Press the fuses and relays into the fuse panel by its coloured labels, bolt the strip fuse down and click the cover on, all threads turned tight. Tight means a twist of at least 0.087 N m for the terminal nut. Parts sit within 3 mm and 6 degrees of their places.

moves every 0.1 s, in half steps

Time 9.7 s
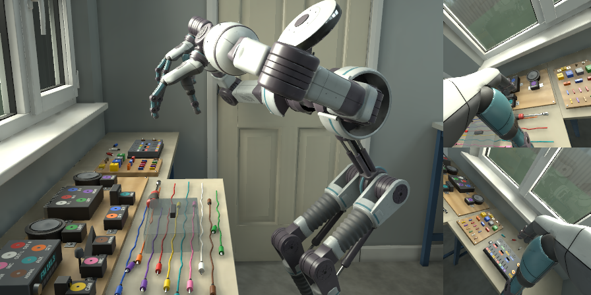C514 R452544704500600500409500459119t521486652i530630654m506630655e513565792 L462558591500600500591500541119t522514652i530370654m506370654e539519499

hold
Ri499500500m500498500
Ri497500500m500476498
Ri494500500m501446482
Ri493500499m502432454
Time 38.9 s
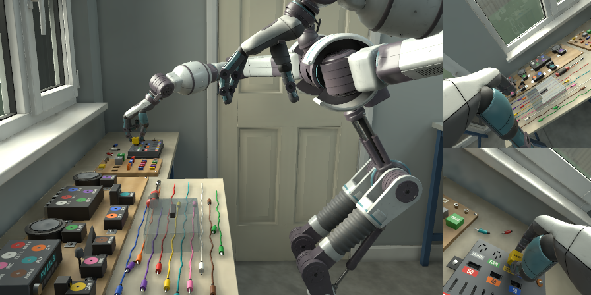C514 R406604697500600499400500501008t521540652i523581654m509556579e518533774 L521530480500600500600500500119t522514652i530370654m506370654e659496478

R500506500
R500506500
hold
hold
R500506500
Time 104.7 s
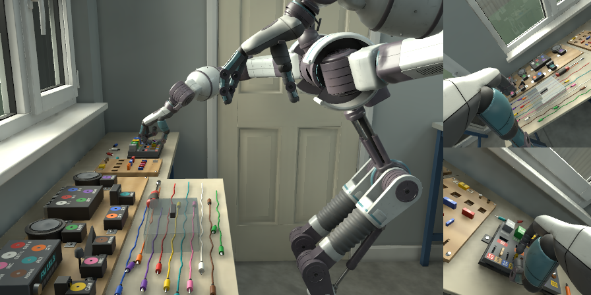C514 R426610690495600503400495503004t524540634i527572636m509556578e525535778 L521530479500600500600500500119t522514652i530370654m506370654e659496478

Rt501513494i502489495
R500506500t502515492i503487493
R500510500
R500514502
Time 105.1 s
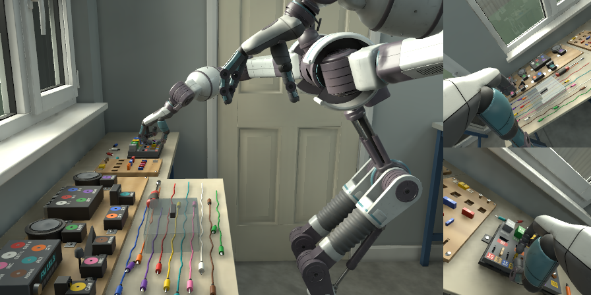C514 R426610690495600502400495503004t524540633i528572636m509556578e525535778 L521530479500600500600500500119t522514652i530370654m506370654e659496478

R500518502
R500520502
R500522502
R502524502
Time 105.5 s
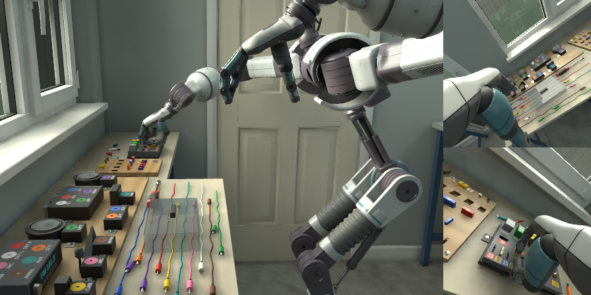C514 R425611690495600502400495503004t524541632i528573636m509556578e525535778 L521530479500600500600500500119t522514652i530370654m506370654e659496478

R502526500
hold
hold
R500510500
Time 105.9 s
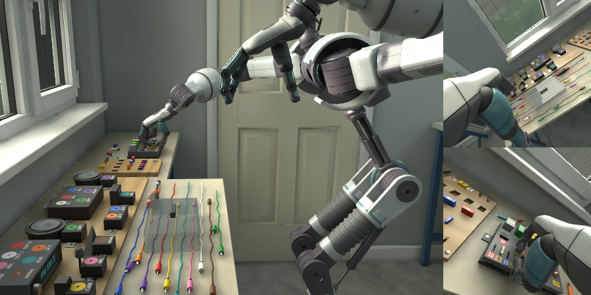C514 R426611690495600502400495503004t524540632i528573636m509556578e525536779 L522530479500600500600500500119t522514652i530370654m506370654e659496478

R500500498e496490500
R500498498
hold
hold
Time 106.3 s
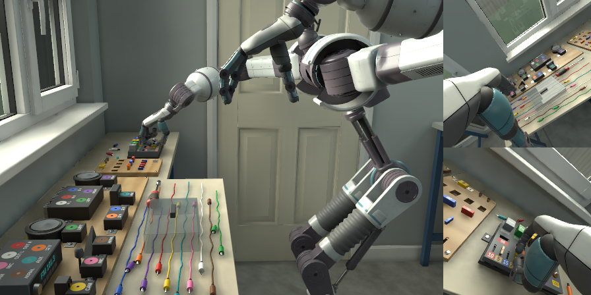C514 R426611690495600502400495503004t524540633i528573636m509556578e524535779 L521530480501600500600499500119t522514652i530370654m506370654e659496478

hold
R500498498t501511495i501489494
R500496498t500504498i500496498
R500494498t500499500i500501500
R500488498
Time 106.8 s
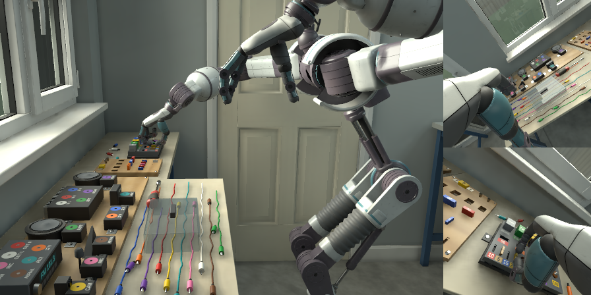C514 R426611690496600502400495502004t524540633i528573636m509556578e524535778 L521530480500600500600500500119t522514652i530370654m506370654e659496478

R500478500t500498500
R500476498500498500500t500497500i500504500m500499503
R497472482500488500500t500494500i499507499m500499507
R492470461502474502500t500492501i498509499
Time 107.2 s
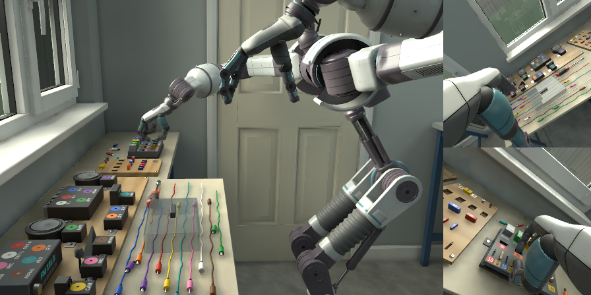C514 R425605687495600502400495496010t524536633i528578636m509555583e524533779 L521530480500600500600500500119t522514652i530370654m506370654e659496478

R484480431504452502500t500495500m500500507
R480494405504436502500t500499500m500500507e456488469
R477500390504428504500t500501500i499501500m500500506e446486461
R475500390504426504500m500499505e441484454
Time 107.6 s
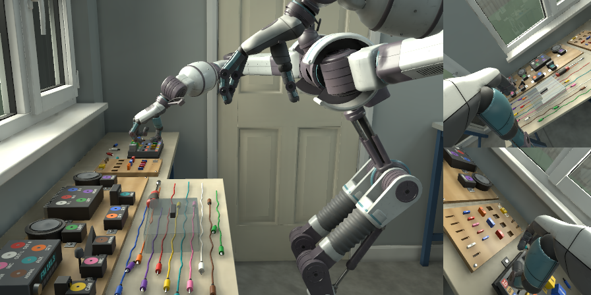C514 R421603667491600503413494451015t524533633i526583635m509555591e516530772 L521530479500600500600500500119t522514652i530370654m506370654e659496478

R479502392504426504500e437488446
R480500395502428504500e436486440
R480498399502432504500e434478434
R480502403504434502500e432490426
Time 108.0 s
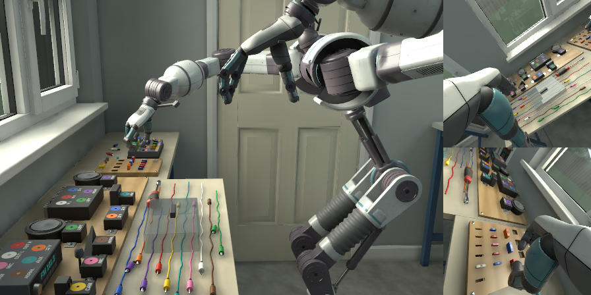C514 R417603645487599501450494414015t524533633i526583635m509554593e502527759 L521530480501600500600499500119t522514652i530370654m506370654e659496478

R480500403504436502500e437514424
R480504401502434502500e437534416
R485508419502444502500
R489506445500464502500
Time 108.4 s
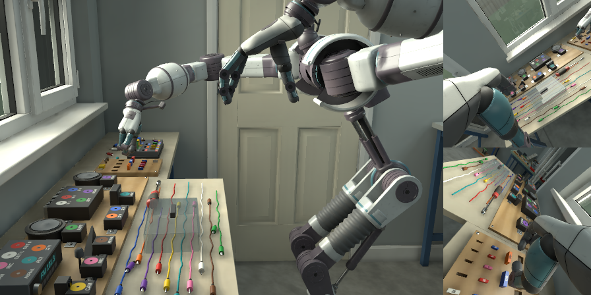C514 R413604625486599497491496400014t524534633i526583635m509554593e489531742 L521530479501600500600499500119t522514652i530370654m506370654e659496478

R498508474500482502500
R500504492
R500500500
hold
hold
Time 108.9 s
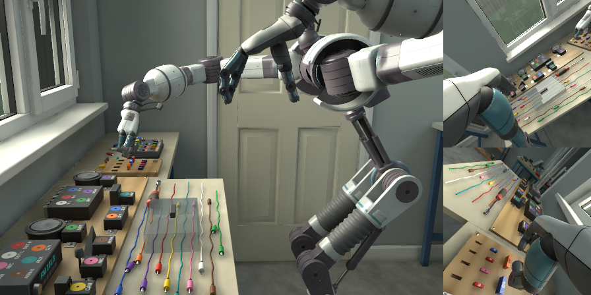C514 R413604623485599496496496400014t524534633i526583635m509554593e487534739 L521530480500600500600500500119t522514652i530370654m506370654e659496478

R500508500
R500518500
R498528500
R498530500
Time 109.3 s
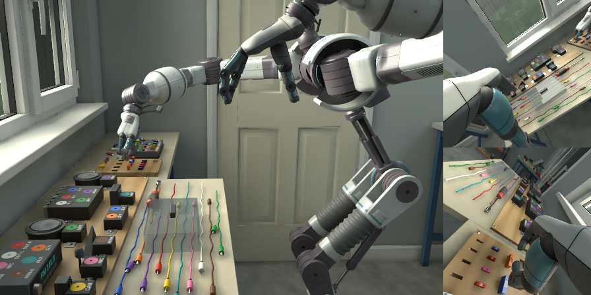C514 R413608623485599496496496400014t524534633i526583635m509554593e487536738 L521530479500600500600500500119t522514652i530370654m506370654e659496478

R500530500e498510494
R500526500502500500500e497506492
R500516500e498504496
Re498502498
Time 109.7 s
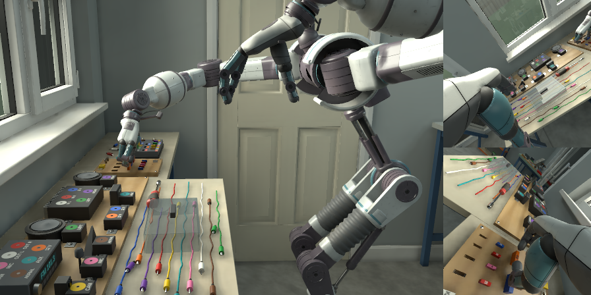C514 R413613623485599497496497400014t524534633i526583635m509554593e487538737 L521530479500600500600500500119t522514652i530370654m506370654e659496478

R500504500
hold
hold
Ri500499500
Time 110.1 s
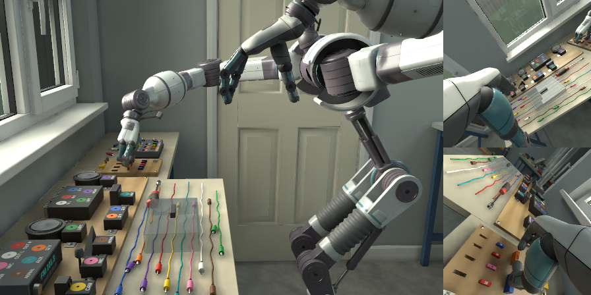C514 R413613623485599498496497400014t524534633i526583635m509554593e486538737 L521530480500600500600500500119t522514652i530370654m506370654e659496478

Rt501504500i501495500
hold
Rt500504500i500495500
Rt500498500i499500500
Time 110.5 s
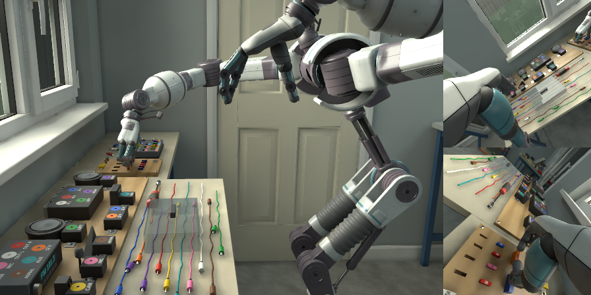C514 R413613623485599497496497400010t524536633i526579636m509554593e486538737 L521530480500600500600500500119t522514652i530370654m506370654e659496478

Rt500502499i500497498m500500499
Rt501502499m500500497
R498498500i501497499
R500492500t501503499i501496499m500500496
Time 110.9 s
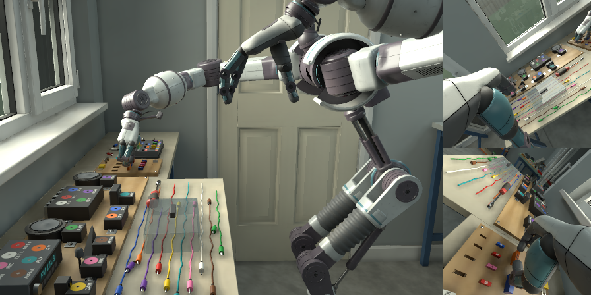C514 R413613623485599497496497400011t524535633i526579635m509554590e486538737 L521530479500600500600500500119t522514652i530370654m506370654e659496478

R500478500t501504499m500500497
R500464500t500505498i500495498m500500497
R500452504t500506498i500494498m500500497
R501446512t500507498i501494498m500500497e505472512
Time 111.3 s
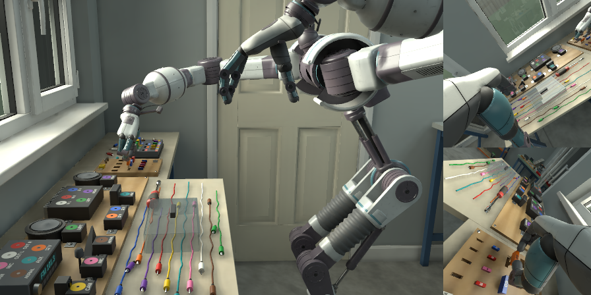C514 R413606624485599497496497400011t524535633i526578635m509554587e487535738 L521530479500600500600500500119t522514652i530370654m506370654e659496478

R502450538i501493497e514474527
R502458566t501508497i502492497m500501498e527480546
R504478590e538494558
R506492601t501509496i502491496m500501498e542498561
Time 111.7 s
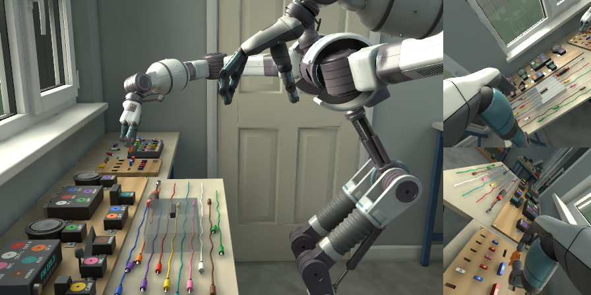C514 R413597636485599497496497400011t524535634i527578636m509555584e492531748 L521530479500600500600500500119t522514652i530370654m506370654e659496478

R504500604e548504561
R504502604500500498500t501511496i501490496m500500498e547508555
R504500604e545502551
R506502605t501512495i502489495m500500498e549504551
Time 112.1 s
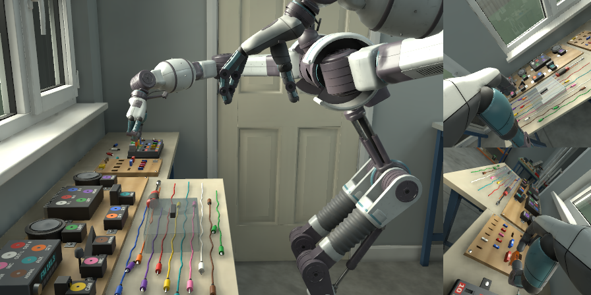C514 R414597659485599497496496400011t524536634i526578636m509555582e503532760 L521530479500600500600500500119t522514652i530370654m506370654e659496478

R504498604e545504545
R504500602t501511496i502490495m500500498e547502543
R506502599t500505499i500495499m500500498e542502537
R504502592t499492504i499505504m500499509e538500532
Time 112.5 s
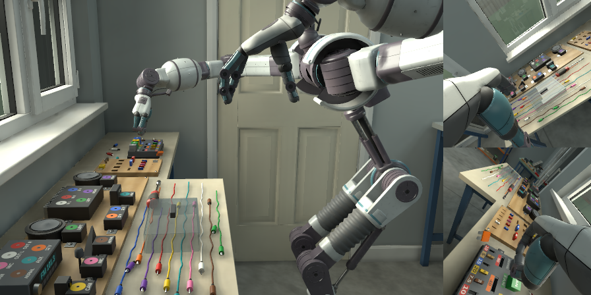C514 R415597681485599497496496400000t525548629i529566631m509555580e513532770 L521530480500600500600500500119t522514652i530370654m506370654e659496478

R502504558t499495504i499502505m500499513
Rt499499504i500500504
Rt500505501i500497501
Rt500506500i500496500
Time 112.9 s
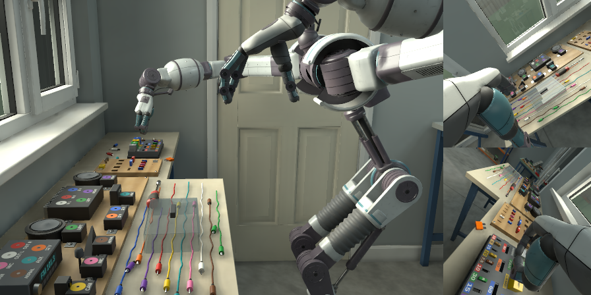C514 R415598688485599497496496400000t524545633i528567636m509554592e516533772 L521530480500600500600500500119t522514652i530370654m506370654e659496478

Rt500506500
hold
R504500498500508496500t500497500i500505500
R510502493499528490500t500493499i499509499
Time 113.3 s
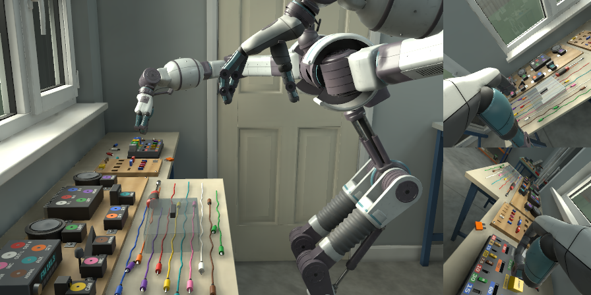C514 R416598688487599497493496400000t524549634i527567636m509554593e516532773 L521530480500600500600500500119t522514652i530370654m506370654e659496478

R517504489497548484500t500489499i499511499
R523504485495562478500t500488501i498512500e525478520
R527504486493568476500t500488502i499511500e525472520
R527504486489568477500t500491500i499509500e527476520
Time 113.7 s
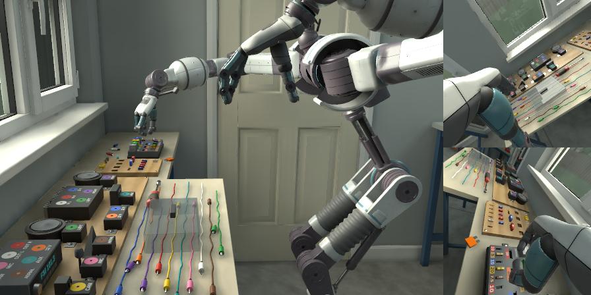C514 R421599685501600497452498412012t524536634i526581635m509554593e520528776 L521530480500600500600500500119t522514652i530370654m506370654e659496478

R527506488487568481500e535484524
R527504488483564485500e537488524
R529506488481562487500e535492522
R527504488481560489500e533498520
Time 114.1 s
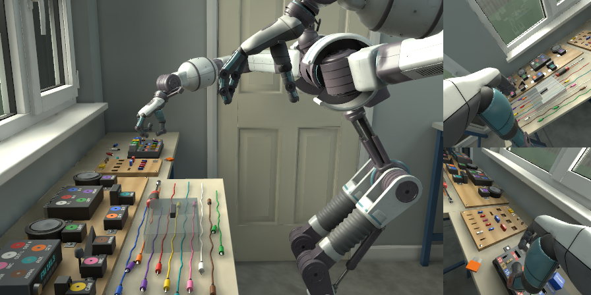C514 R427600682510598483417498445019t524531633i525586635m509554593e527525781 L521530480500600500600500500119t522514652i530370654m506370654e659496478

R529506488481560491500e537528520
R529506486478560493500e545556523
R529506488478560497500e543562519
R527506490478558499500e537548514
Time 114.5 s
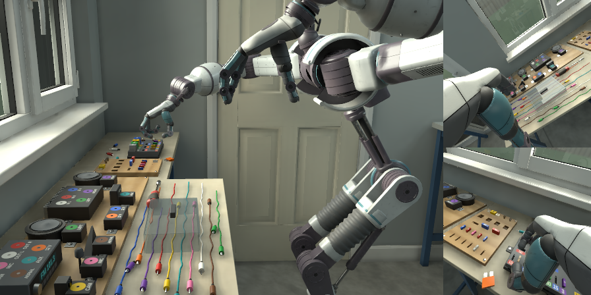C514 R433601679504594465401499486019t524531633i525586635m509554593e535534785 L521530479500600500600500500119t522514652i530370654m506370654e659496478

R529506488478558501500e527532510
R531506486478560503500
R533508482478562505500
R533508480478566507500
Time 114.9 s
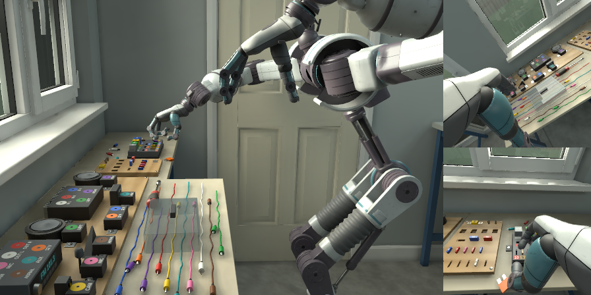C514 R439602675484586452405499530019t524531633i525586635m509554593e541542787 L521530479500600500600500500119t522514652i530370654m506370654e659496478

R533510478477568509500
R534514476477570511500e460558467
R534522476479568511500e449566457
R525540482485550509500e457564457
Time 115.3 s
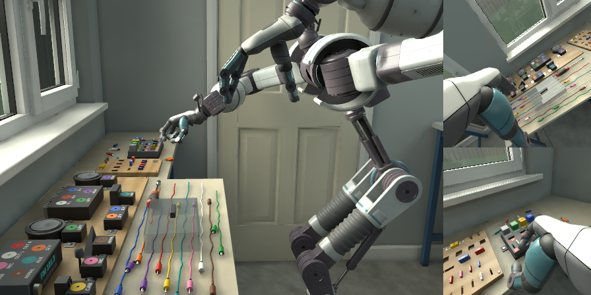C514 R445604671454576454431502573019t524531633i525586635m509554593e534554781 L521530479500600500600500500119t522514652i530370654m506370654e659496478

R513556489492530503500
R504556494
R502544498
R502526500
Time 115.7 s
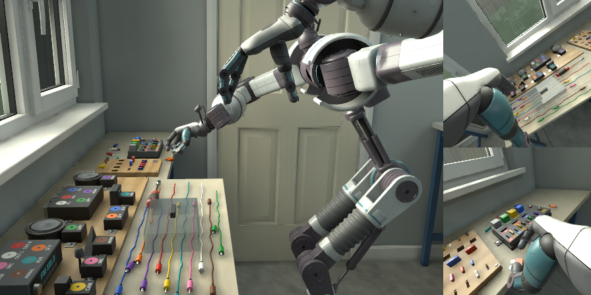C514 R446614670446573458441504581019t524530633i525586635m509554593e532563776 L521530480500600500600500500119t522514652i530370654m506370654e659496478

hold
hold
hold
R496512498506498504500
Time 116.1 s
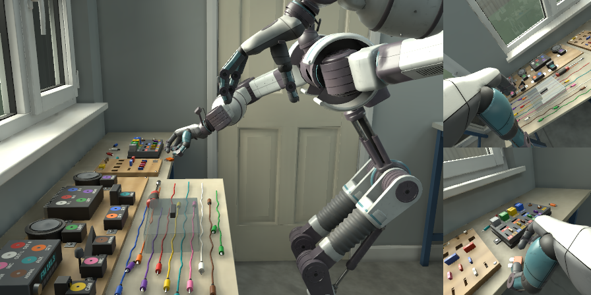C514 R446615670446573458441503581019t524530633i525586635m509554593e532563776 L521530479500600500600500500119t522514652i530370654m506370654e659496478

R494522494509496509500
R496526494509496509500
R496522496507498508500e493510492
R498518496
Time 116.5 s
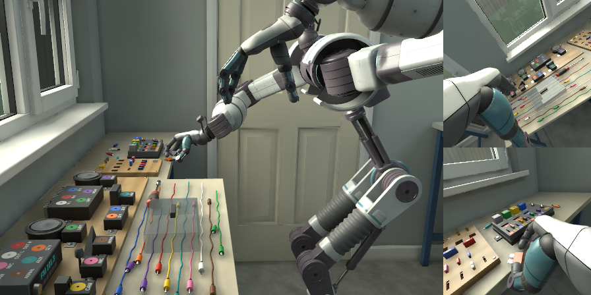C514 R445621669443572461439495579019t524530633i525586635m509554593e530566774 L521530479500600500600500500119t522514652i530370654m506370654e659496478

R500514498
hold
R500504502
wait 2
Rt500501500i500499500
Rt500505500i500496500
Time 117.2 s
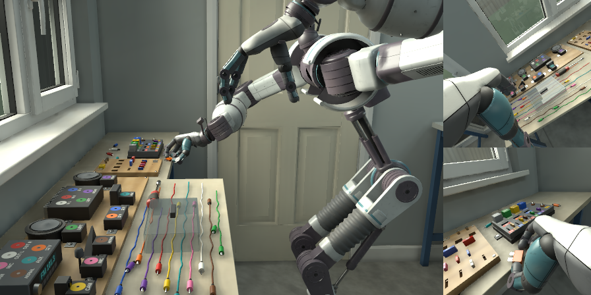C514 R445622669443572461439494579019t524531633i526586635m509554593e530567774 L521530479500600500600500500119t522514652i530370654m506370654e659496478

hold
Ri500496500
Ri500496501
Ri500496501
Rt500499500i500499500
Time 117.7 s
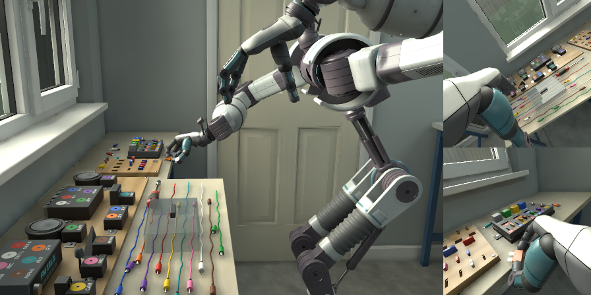C514 R445622669443572461439494579013t524534633i526581635m509554593e530567774 L521530479500600500600500500119t522514652i530370654m506370654e659496478

Rt500503498i500497498m500500498
Rt501506497i501495497m500499496
Rt501508497i501494497
Rt501508498i501492498m500500496
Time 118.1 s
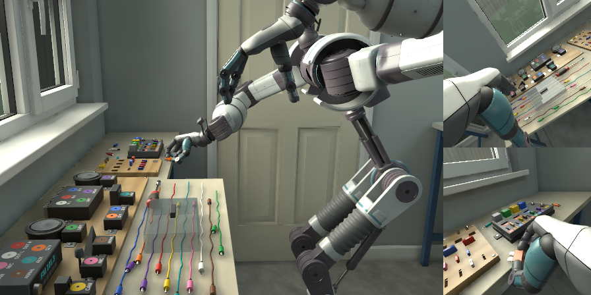C514 R445622669443572461439495579011t524535632i526580634m509554589e530567774 L521530479500600500600500500119t522514652i530370654m506370654e659496478

Rm500500496
Rm500500496
Rt500509497m500500496
Rm500500496
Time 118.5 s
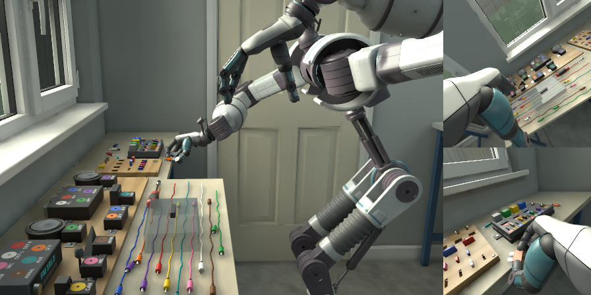C514 R445622669443572461439495579011t524535633i526579635m509554584e530567774 L521530479500600500600500500119t522514652i530370654m506370654e659496478

hold
Rt501508497m500500496
R498502500
R496496500
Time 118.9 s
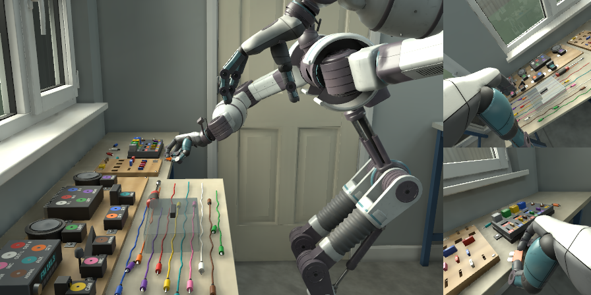C514 R445622669443572461439495579011t524535633i526579635m509554580e530567774 L521530479500600500600500500119t522514652i530370654m506370654e659496478

R494490500m500502499
R494482500t501507498i501493498m500502499
R494474500t501504499i501496499
R494462500t500503499i500497499
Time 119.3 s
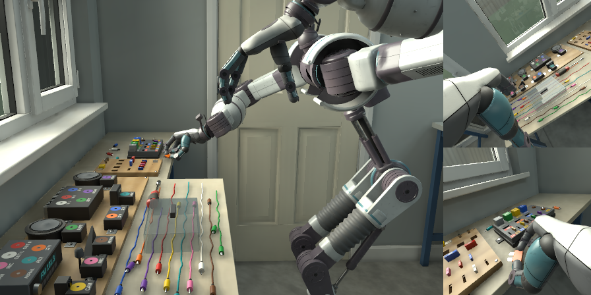C514 R444617669443572461440495580012t525535633i526580635m509556579e530566774 L521530479500600500600500500119t522514652i530370654m506370654e659496478

R494454500502498500500e493474510
R492454503504488494500
R486456507511476489500i501496498
R483470515517462481500
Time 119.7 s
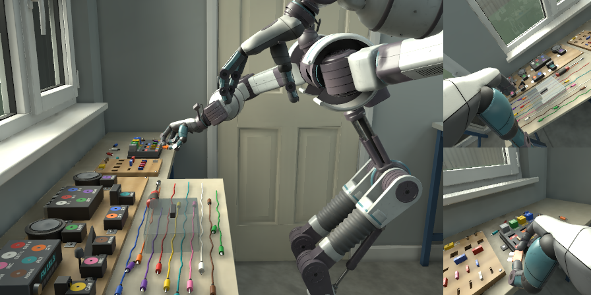C514 R442608670452578459430494571012t524535633i526580635m509556579e530558777 L521530479500600500600500500119t522514652i530370654m506370654e659496478

R481484519519450477500t501504499i501495498
R479490521524446475500t501505498i501494497e520434529
R477492519525444478500t501506498i501493497e507440516
R477492517529444484500t500507497e500452508
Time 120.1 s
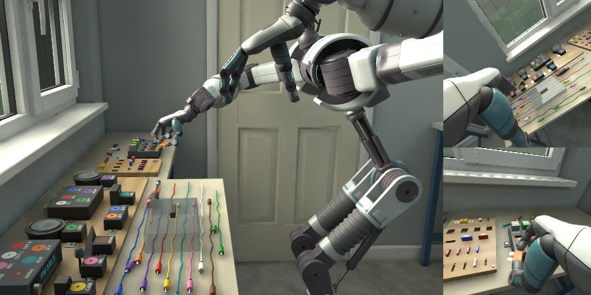C514 R439607674482591462407497537012t525535633i526579634m509556579e533545782 L521530480500600500600500500119t522514652i530370654m506370654e659496478

R477492519531444488500t500508497i501492497e494458504
R477494517533446492500e486462499
R477492517532446496500t501509497
R479492515534446498500i501491497
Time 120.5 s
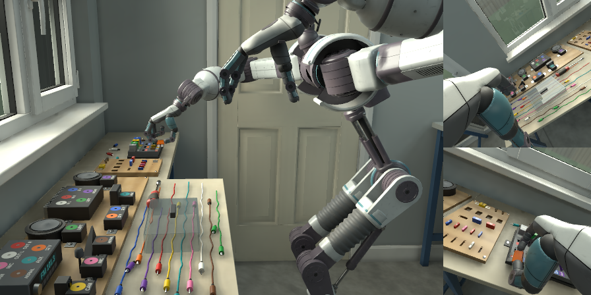C514 R435606678498598482400497497012t524535633i526579635m509556579e531537782 L521530480500600500600500500119t522514652i530370654m506370654e659496478

R479494515534446502500
R479494515532446506500
R481494515531446510500e488474495
R481494515531446514500
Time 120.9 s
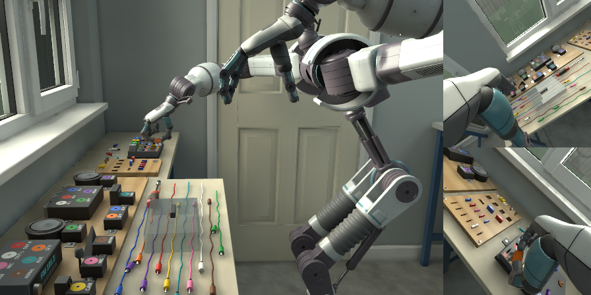C514 R430604682495600505410497457012t524535633i526579635m509556579e527532781 L521530480501600500600499500119t522514652i530370654m506370654e659496478

R481492513529446516500
R481494513527446518500
R481494513525448522500
R483496515523448523500
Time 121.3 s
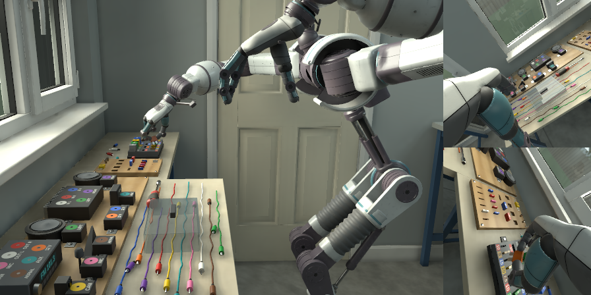C514 R425603685475595519434498425012t524535633i526579635m509556579e527530781 L521530479500600500600500500119t522514652i530370654m506370654e659496478

R483494515521448523500e513486509
R485496511517456521500e508484504
R487496509513464519500
R489498511507464520500
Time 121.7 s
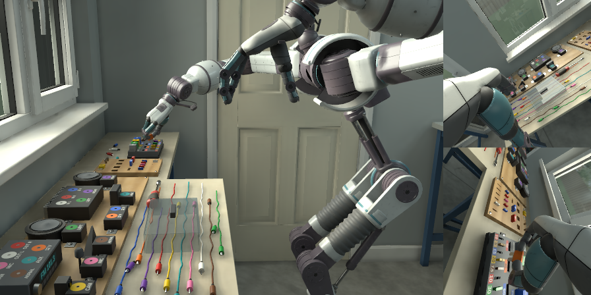C514 R421601687454587518462499408012t524535633i526579635m509556579e530527782 L521530479500600500600500500119t522514652i530370654m506370654e659496478

R489498513499460522500
R489498513497464522500e521490511
R489498511497470520500e514490507
R492498507497472518500t501508498i501493497e514504507
